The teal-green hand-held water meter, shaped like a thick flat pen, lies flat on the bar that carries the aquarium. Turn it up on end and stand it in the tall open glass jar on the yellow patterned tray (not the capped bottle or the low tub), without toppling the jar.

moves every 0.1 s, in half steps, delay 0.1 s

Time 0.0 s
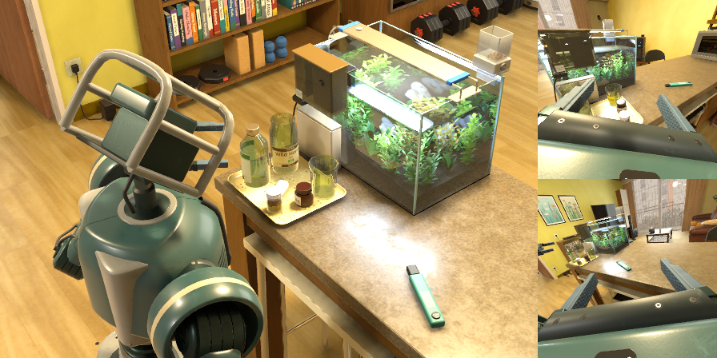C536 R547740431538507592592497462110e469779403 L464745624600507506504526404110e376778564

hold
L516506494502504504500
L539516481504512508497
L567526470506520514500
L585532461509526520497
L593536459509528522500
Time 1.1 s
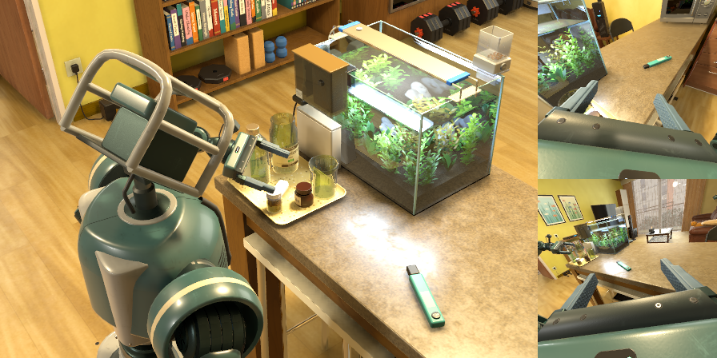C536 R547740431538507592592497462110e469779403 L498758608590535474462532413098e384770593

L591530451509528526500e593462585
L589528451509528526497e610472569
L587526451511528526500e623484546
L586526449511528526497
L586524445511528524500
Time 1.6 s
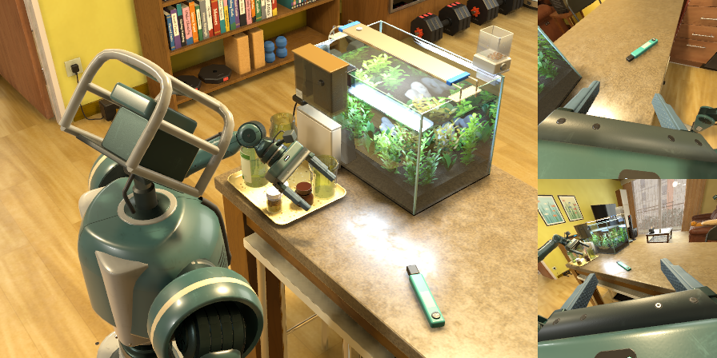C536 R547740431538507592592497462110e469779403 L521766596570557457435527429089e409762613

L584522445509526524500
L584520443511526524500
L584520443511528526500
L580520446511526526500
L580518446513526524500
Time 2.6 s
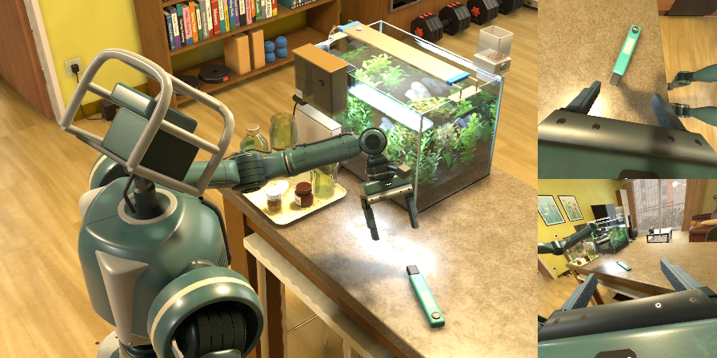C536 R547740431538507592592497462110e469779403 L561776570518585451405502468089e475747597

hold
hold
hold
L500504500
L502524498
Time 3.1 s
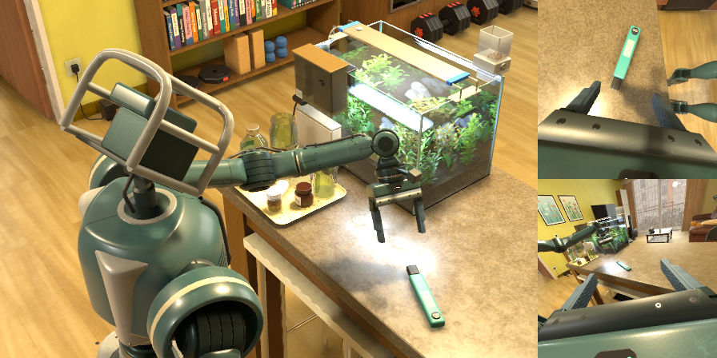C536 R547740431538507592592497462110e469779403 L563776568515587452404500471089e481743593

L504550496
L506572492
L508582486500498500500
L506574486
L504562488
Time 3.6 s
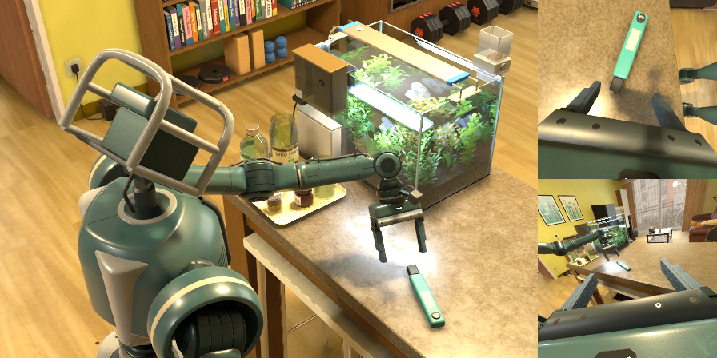C536 R547740431538507592592497462110e469779403 L564791566515587452405500470089e481747589

L504544490
L502530492
L502514496
hold
hold
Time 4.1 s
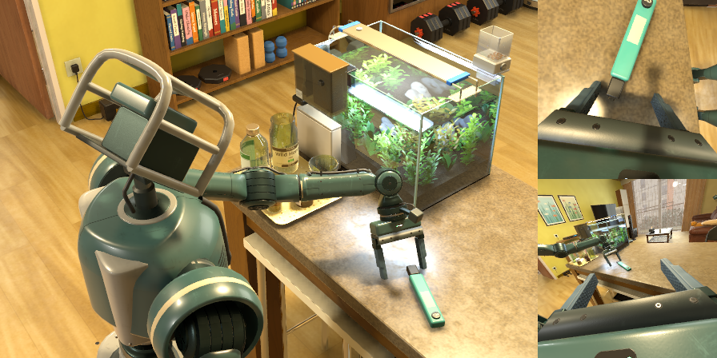C536 R547740431538507592592497462110e469779403 L565800564515587452405500470089e481750586

L500498502500500498460
L500498502500500498460
L500500500500500500460
L500500498500500500460
L500500498500500500460
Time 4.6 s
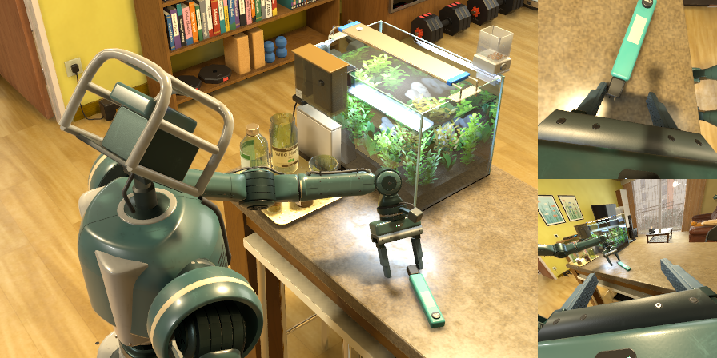C536 R547740431538507592592497462110e469779403 L565800564516586452405500470066e481750586

L500500500500500500460
L500500500500500500460
L500500500500500500460
L500500500500500500466
hold
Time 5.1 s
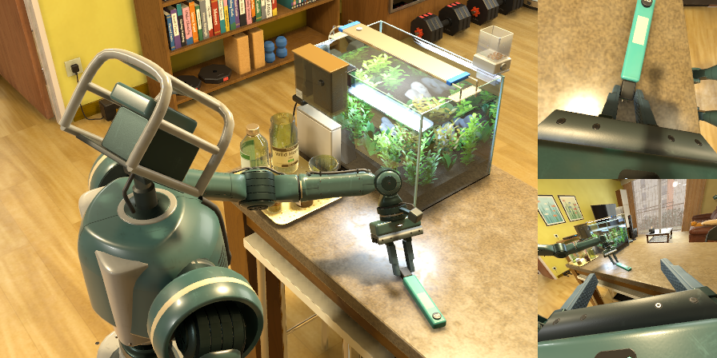C536 R547740431538507592592497462110e469779403 L565800564516586452405501470023e481751586

hold
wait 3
L493482520504500502500
L483462543510500504500
L474440565516502504500
L466430575520506503500
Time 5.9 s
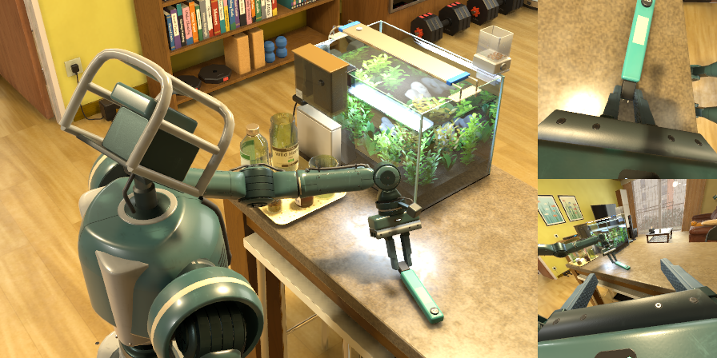C536 R547740431538507592592497462110e469779403 L563796568515588455405501470022e480750589

L464426581524510503500e482460555
L464426581528510501500
L468434569526510501500
L474446555520508501500
L485470530510504502500
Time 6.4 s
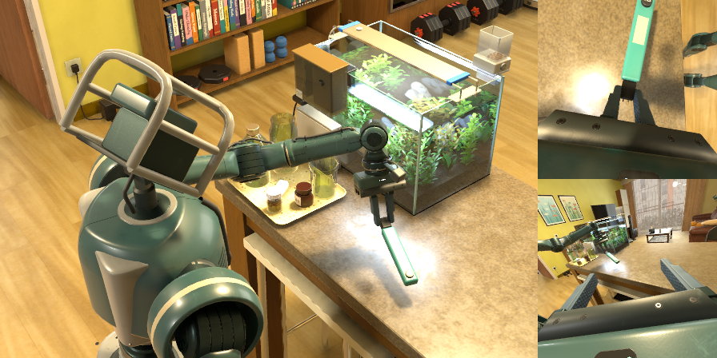C536 R547740431538507592592497462110e469779403 L554778588511596475403505477022e475741601

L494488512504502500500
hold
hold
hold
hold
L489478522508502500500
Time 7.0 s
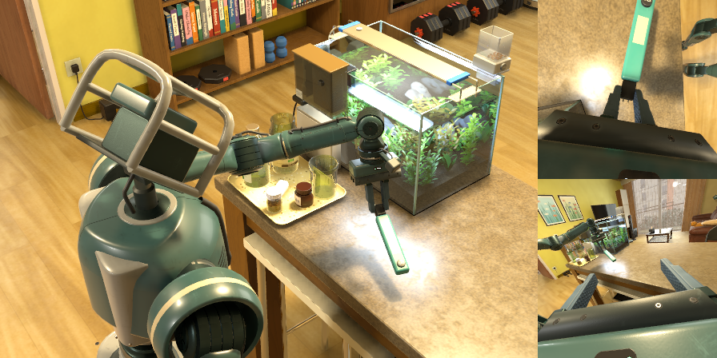C536 R547740431538507592592497462110e469779403 L552774592510597480402506480022e474739603

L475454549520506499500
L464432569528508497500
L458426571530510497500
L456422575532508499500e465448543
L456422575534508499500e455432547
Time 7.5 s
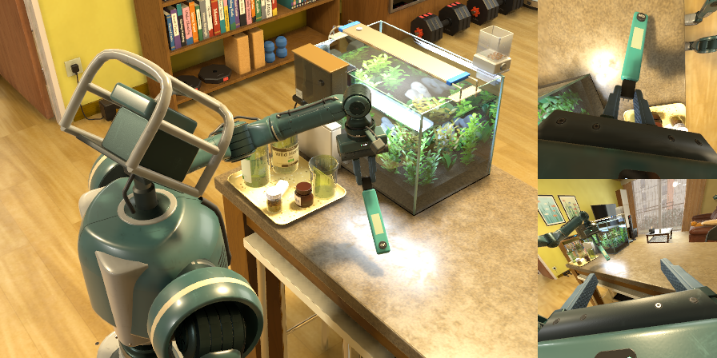C536 R547740431538507592592497462110e469779403 L545760606511599499401511488022e469733610

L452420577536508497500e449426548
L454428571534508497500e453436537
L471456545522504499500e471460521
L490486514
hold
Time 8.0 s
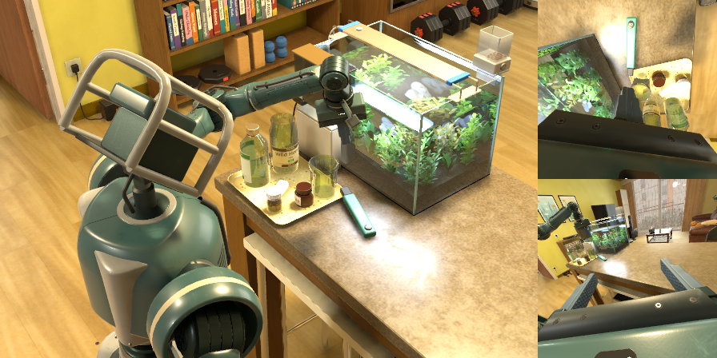C536 R547740431538507592592497462110e469779403 L535744622513596524401514496000e458718620

L502500500
hold
L504508494502498502540
L513530482506496506540
L525554467510492512540
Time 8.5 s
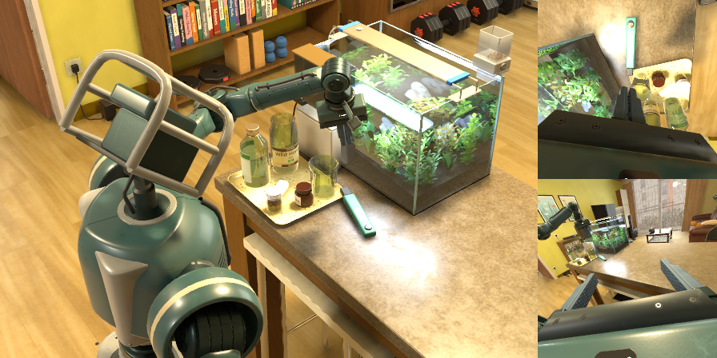C536 R547740431538507592592496462110e469779403 L535745621512596525401513495007e459718620

L533576453514488516540
L534584447519484517533
L534588443521480517500
L532588445522480515500
L530582447524482511500
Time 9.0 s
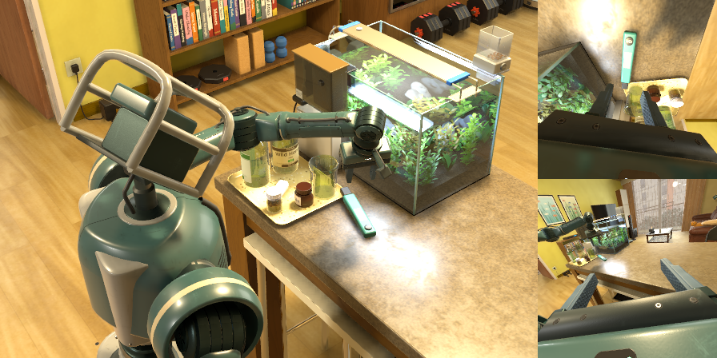C536 R547740431538507592592497462110e469779403 L544765609494592540402501482052e474724608

L525574453522484507500e550526430
L521558461518488503500e534516443
L513540476512494500500e521514463
L508518488
hold
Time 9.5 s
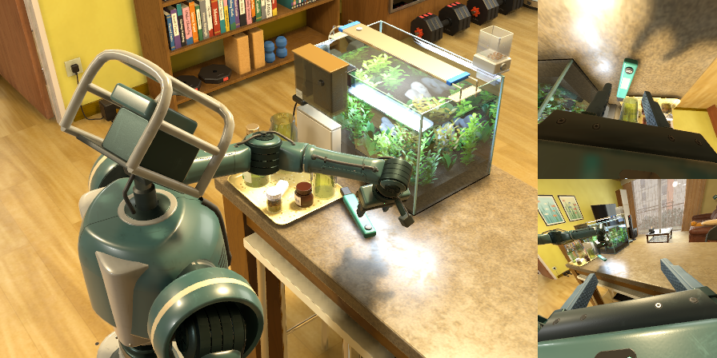C536 R547740431538507592592497462110e469779403 L549781599485584552404500472054e486730592

L500500500
hold
L498512504
L498538510
L497564518
L495574520
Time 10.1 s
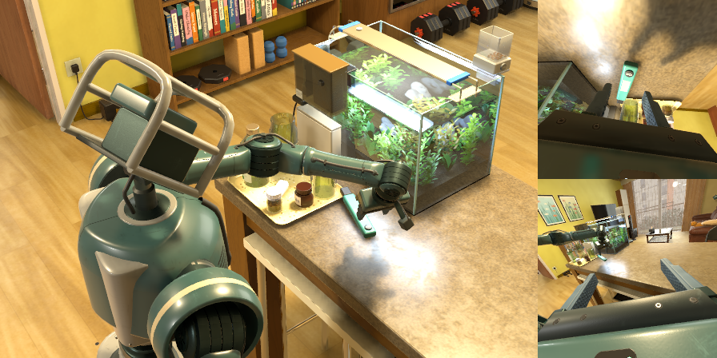C536 R547740431538507592592497462110e469779403 L549784600485584552404500472054e485732592

L495568518
L496552512
L498532508500500500500
L498516504
hold
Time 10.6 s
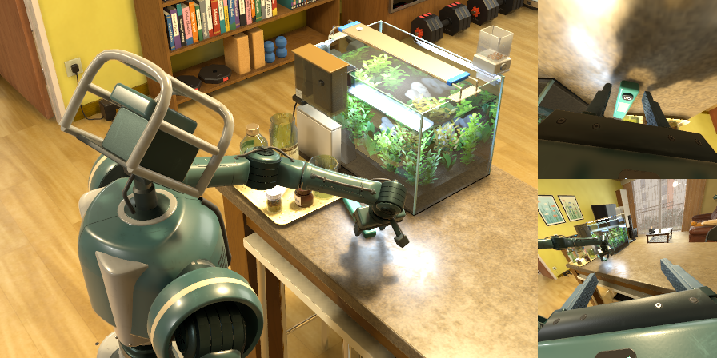C536 R547740431538507592592497462110e469779403 L548799604485584552404500472054e484739590

hold
L500500500500500500460
L500500500500500500460
L500500500500500500460
L500500498500500500460
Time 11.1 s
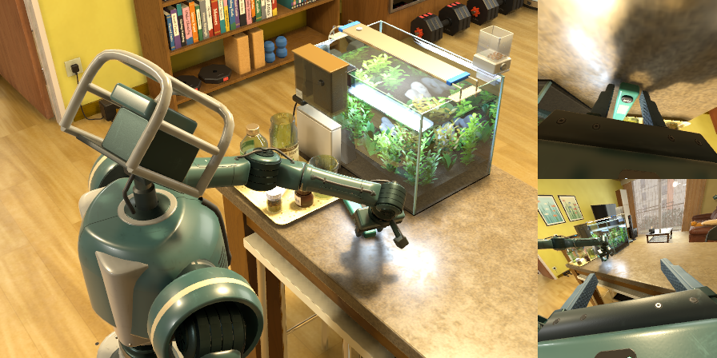C536 R547740431538507592592497462110e469779403 L548800604485584552404500472041e484740590

L500500500500500500464
hold
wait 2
L506482496498502496500
L514462492496504492500
L522440487492506486500e493470526
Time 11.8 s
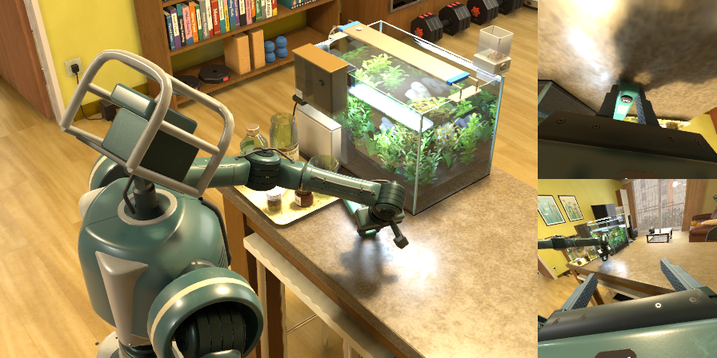C536 R547740431538507592592497462110e469779403 L548799604486584552404501473031e484739591

L524430483490508484500e493466528
L524422483489506482500e491464528
L520424483490504484500
L516430486490502486500
L510446492492500490500
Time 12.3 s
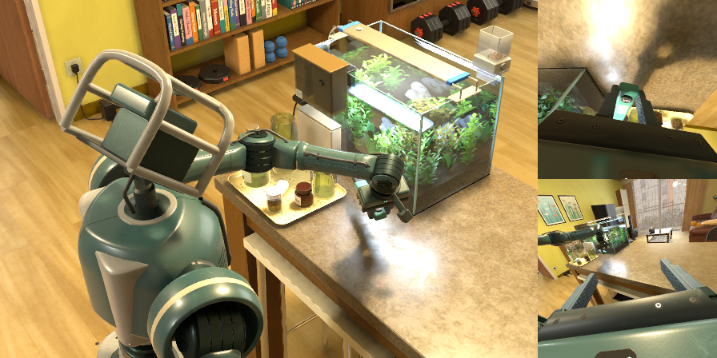C536 R547740431538507592592497462110e469779403 L554781600501590545403512478031e482731597

L504468496494498494500
L502488498
hold
hold
hold
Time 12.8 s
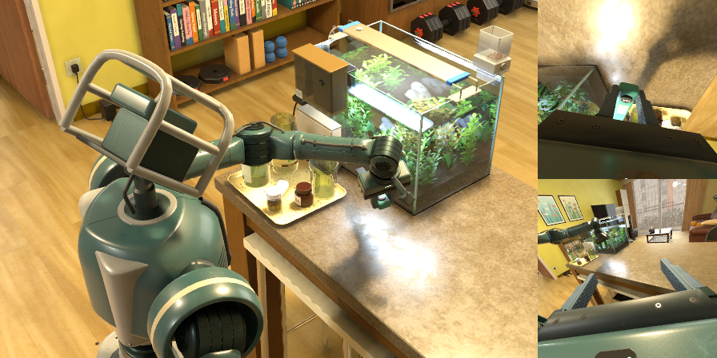C536 R547740431538507592592497462110e469779403 L555773598505591540404516476031e481729599

L500470498496498494500
L500436496490496488500
L492408500484490484500
L482404505480486485500e477466533
L472402513478480485500e471464537
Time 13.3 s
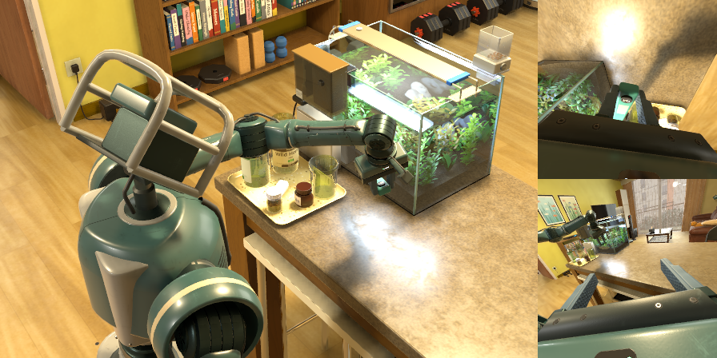C536 R547740431538507592592497462110e469779403 L554760598511594533407521470031e479725602

L463406519480476487500e461458541
Re498500500 L455412527480474489500e453448545
L449416536480474489500e447444546
L443424542478472489500e433448548
L441430544478472489500e435460542
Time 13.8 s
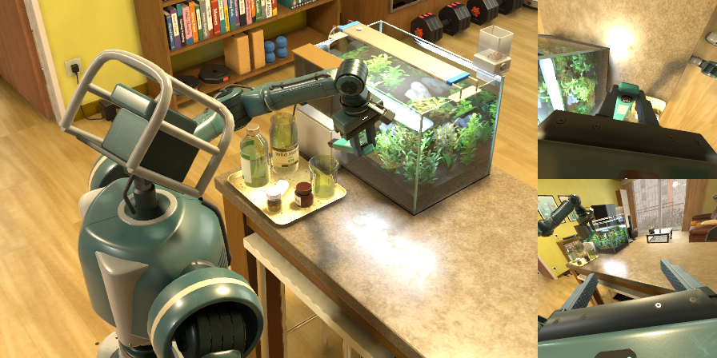C536 R547740431538507592592497462110e469779403 L543737605518597517419524446031e468713613

L439436548478472491500e429466538
L436440552480472491500e431474534
L436444556480474489500e427486532
L436448560478474489500
L436450564478474487500
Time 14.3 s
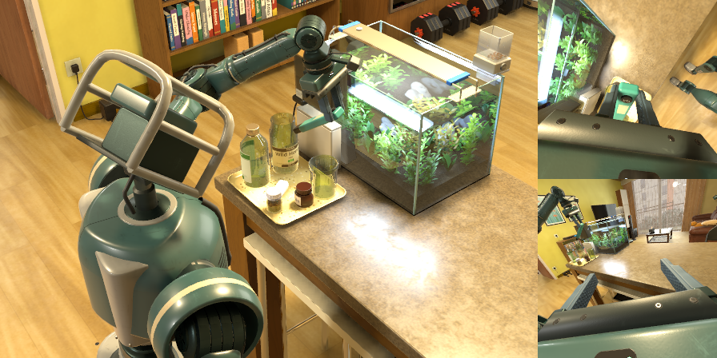C536 R547740431538507592592496462110e469779403 L527721618525597503438519424031e450706623

L436454568478476485500
L438458570480478485500
L440464574479478483500
L446470574479480481500
L450476574479482481500
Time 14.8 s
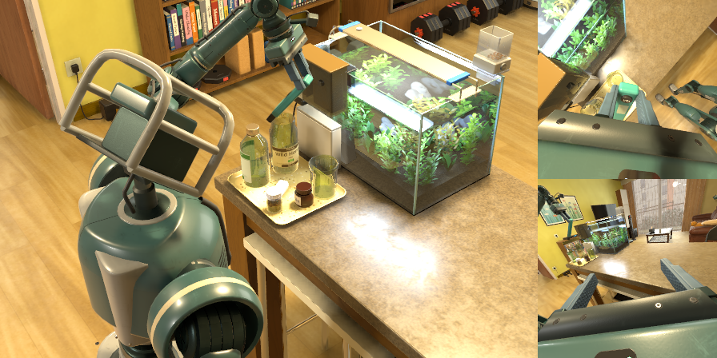C536 R547740431538507592592497462110e469779403 L510710636540591491458510410031e433707628

L460480563483488482500
L471486549488492486500
L487494526494496492500
hold
L500500500
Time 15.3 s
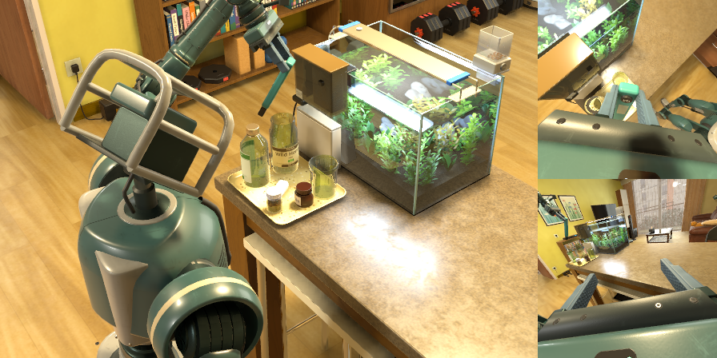C536 R547740431538507592592497462110e469779403 L503706648552584484466503406031e424708629

hold
L498500504500498498500
L489498526494496490500
L478496553487494482500
L470498577485492472500
L473506589483492467500
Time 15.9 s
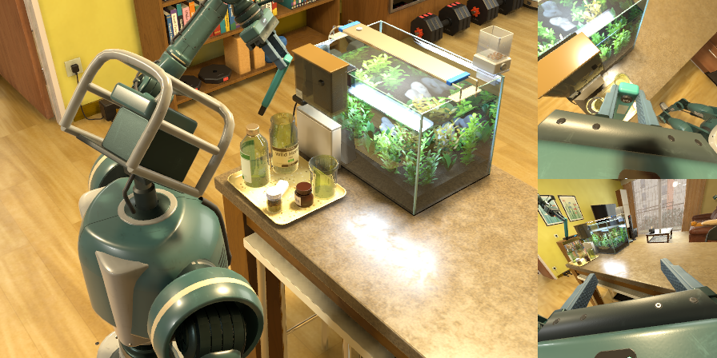C536 R547740431538507592592497462110e469779403 L500706653557580482469502405031e421709629

L483512589485496464500e484506498
L492518580489500464500e502508500
L502522568493502466500e516510500
L508532552493504470500
L507542534497502480500
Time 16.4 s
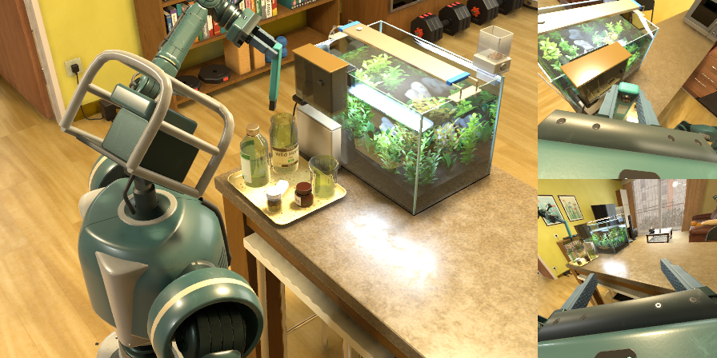C536 R547740431538507592592497462110e469779403 L496709674579556475470499404031e420712630

L502550516
L500558504500500498500
L500564500
L498574500
L498580500
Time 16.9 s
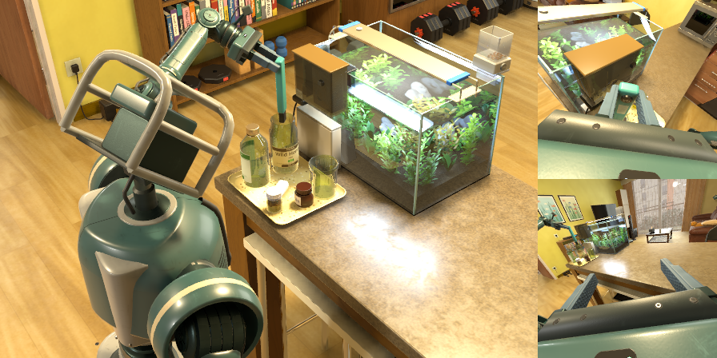C536 R547740431538507592592497462110e469779403 L497723679584548473469500405031e419718630

L500582500
L500584500
L500586500
L500580500
L500568500
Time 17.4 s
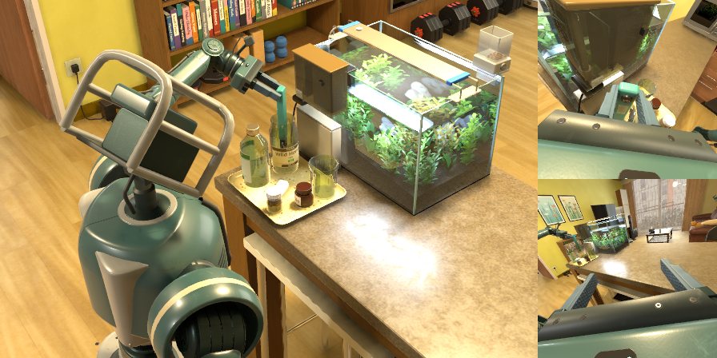C536 R547740431538507592592497462110e469779403 L497745679583548473469500405031e414725629

L500552500e498508496
L500528500e500500500
Le498498498
L500500500
hold
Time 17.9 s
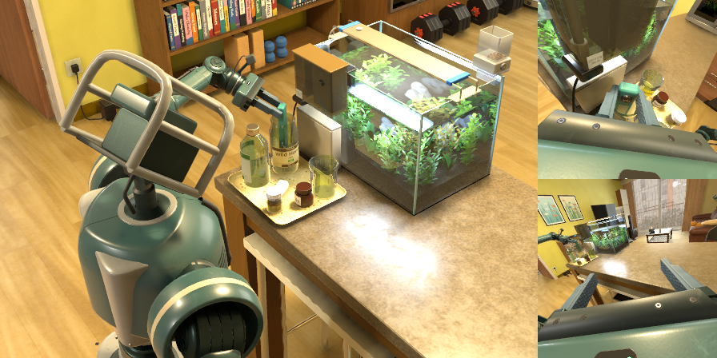C536 R547740431538507592592497462110e469779403 L497756679583548473469500405031e415728629

hold
hold
L500504500
L500510500
L500512500
L500512500
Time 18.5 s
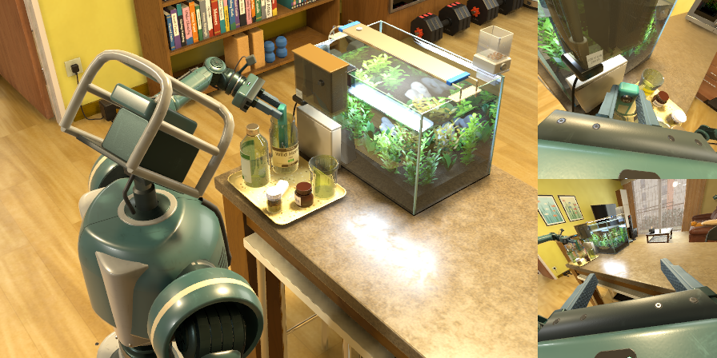C536 R547740431538507592592497462110e469779403 L497757679583548473469500405031e415728628

L500510500
L500512500
L500500500
hold
hold
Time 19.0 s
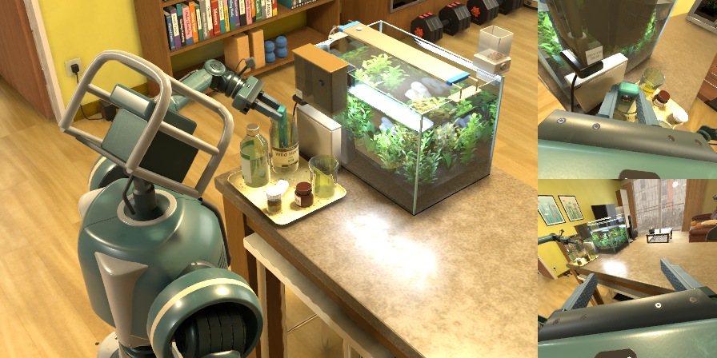C536 R547740431538507592592497462110e469779403 L497758679584548473469501405031e415729628

hold
hold
hold
L500500500500500500512
hold
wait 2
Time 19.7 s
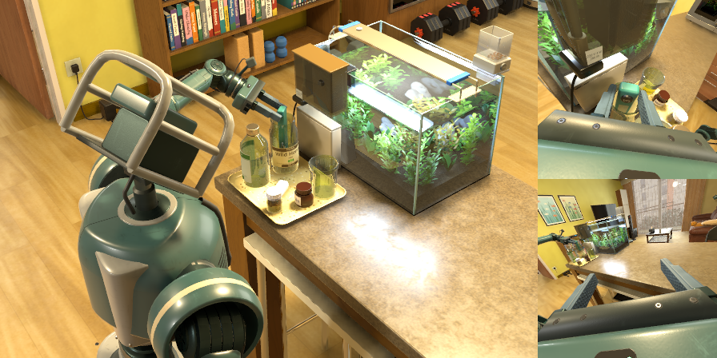C536 R547740431538507592592497462110e469779403 L497758679583548473469500405043e415729628

L496488500
L490468502
L478442507500500500516
L462426513
L450420516500500500527
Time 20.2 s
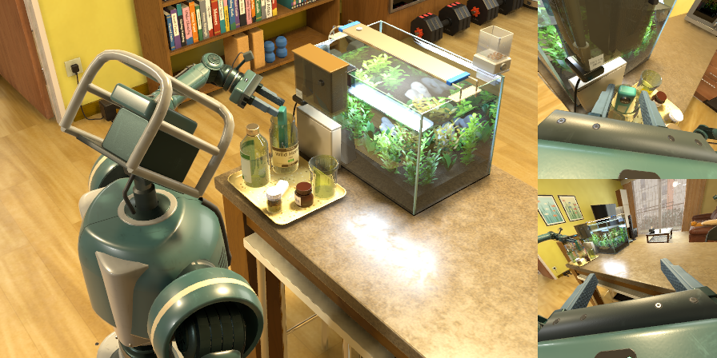C536 R547740431538507592592497462110e469779403 L495752680583548473469500405048e413727629

L447424518
L452436513500500500514
L462450511
L476468507
L490486504
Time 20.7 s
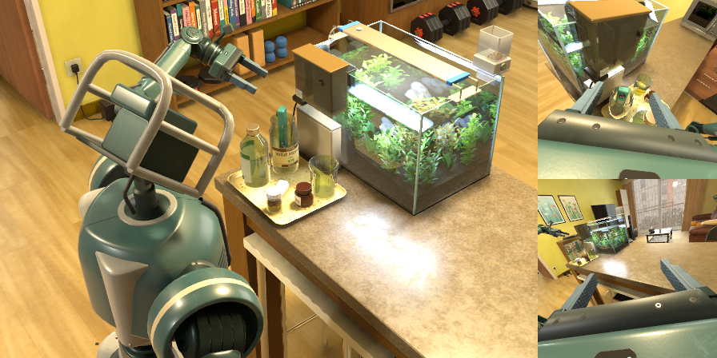C536 R547740431538507592592497462110e469779403 L483734683583548473469500405080e411720629

hold
L502500500
hold
hold
hold
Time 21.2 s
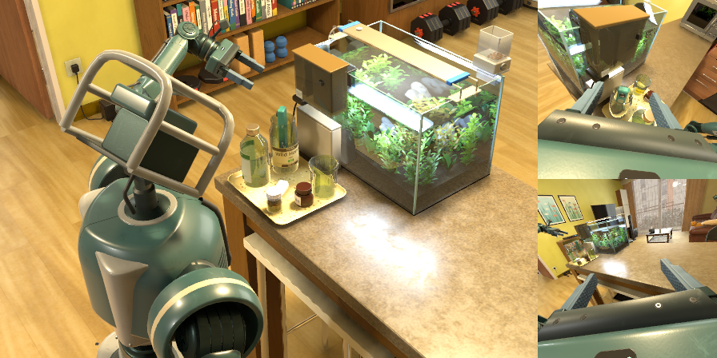C536 R547740431538507592592497462110e469779403 L482732684583548473469500405080e411720629

hold
hold
hold
hold
hold
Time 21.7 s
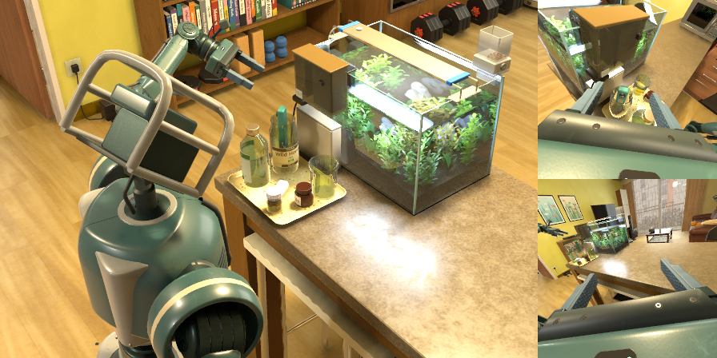C536 R547740431538507592592497462110e469779403 L482732684583548473469500405080e411720629

done
